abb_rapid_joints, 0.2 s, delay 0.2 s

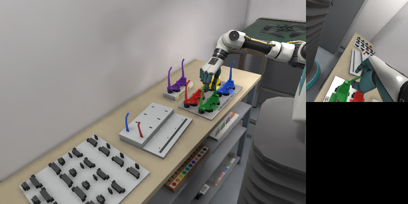R joints 4 55 115 96 -78 -50, 383 -277 155, 2 18 -98, 28 94 18, 13, tips 15 27 124, 15 67 126, 6 43 74, -10 40 66, -21 39 60. Torso joints 433. Base. Camera 130 593 697, 46 -68 -56, -86 -51 -9
MoveAbsJ [3.9,55.0,114.9,96.5,-77.9,-49.7], vmax, fine, tool0;
g_MoveTo 13.3;
Set_thumb [14.6,26.9,124.2];
Set_index [14.9,67.4,125.6];
Set_middle [6.5,43.1,74.4];
Set_ring [-10.0,40.2,66.3];
Set_little [-21.3,38.6,59.5];
Set_torso [432.7];
Set_base [0.0,0.0,0.0];

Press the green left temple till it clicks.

MoveAbsJ [3.3,52.4,113.3,94.0,-78.7,-51.8], vmax, fine, tool0;
g_MoveTo 12.6;
Set_thumb [14.6,27.0,124.2];
Set_index [14.8,67.3,124.8];
Set_middle [6.4,43.2,74.6];
Set_little [-20.8,38.7,59.4];
